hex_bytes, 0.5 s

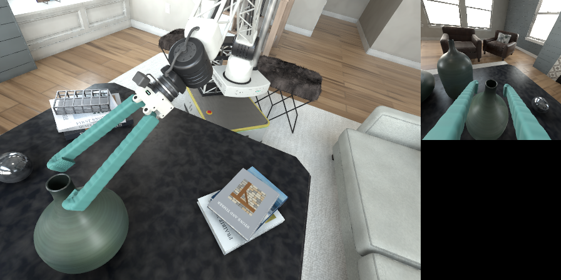R -269 479 288, -64 58 -51, -63 -1 78, 102. Camera 1286, 11 70 70, 99 -16 0

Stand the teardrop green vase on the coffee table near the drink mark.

80D7FF96F80E7FA7FBCE7
